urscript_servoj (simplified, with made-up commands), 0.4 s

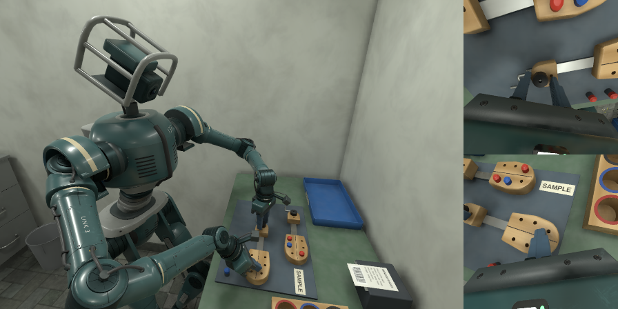R joints 69 28 -101 104 -145 45 52, 471 18 52, 45 46 -77, 71 -70 -1, 0. L joints 49 47 -64 108 -117 93 45, 414 214 59, 0 0 -100, -16 -99 0, 38. Torso joints 406. Base. Camera 645 -484 678, -43 81 -40, 88 47 0
right: servoj([1.2102, 0.4923, -1.7686, 1.8085, -2.5229, 0.7769, 0.9005])
right: rq_move(255)
left: servoj([0.8558, 0.8262, -1.1118, 1.8882, -2.0393, 1.6235, 0.7830])
left: rq_move(166)
set_torso([0.406])
set_base([0.000, 0.000, 0.0000])

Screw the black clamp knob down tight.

right: servoj([1.2060, 0.4864, -1.7729, 1.7965, -2.5193, 0.7737, 0.8978])
left: servoj([0.7651, 0.7902, -0.9921, 1.8896, -2.0964, 1.6902, 1.6495])
